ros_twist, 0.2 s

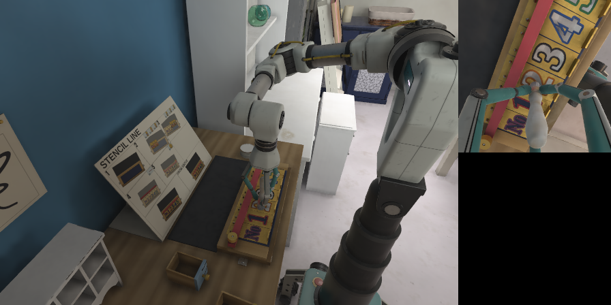R 334 30 68, 1 0 -100, -100 0 -1, 16, tips 0 -13 199, 12 8 199, -13 9 199. Base. Camera 176 634 716, 32 -73 -60, -92 -39 -2

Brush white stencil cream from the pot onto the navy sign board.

twist: {linear: {x: -0.036, y: -0.044, z: 0.004}, angular: {x: 0.00, y: 0.00, z: 0.00}}
gripper: {position: 0.001}
thumb: {thumb_x: 0.000, thumb_y: 0.000, thumb_z: 0.000}
index: {index_x: 0.000, index_y: 0.000, index_z: 0.000}
middle: {middle_x: 0.000, middle_y: 0.000, middle_z: 0.000}
cmd_vel: {linear: {x: 0.000, y: 0.000}, angular: {z: 0.00}}
